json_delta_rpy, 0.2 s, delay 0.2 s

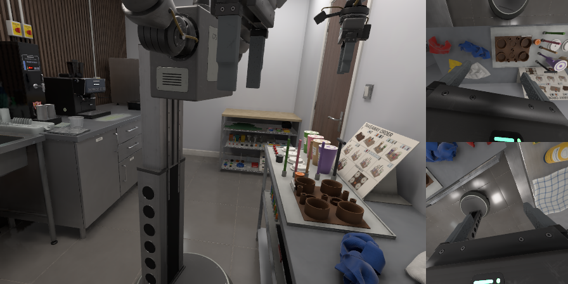R 372 -513 461, 0 0 -100, 0 -100 0, 110. L 527 -36 502, 0 0 -100, 0 100 0, 110. Base. Camera 462 -822 463, -37 89 -27, 92 39 5

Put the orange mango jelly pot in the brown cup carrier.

{"left": {"position": {"x": 2.1, "y": 6.9, "z": -4.5}, "rotation": {"roll": -0.5, "pitch": 0.0, "yaw": 4.5}}}
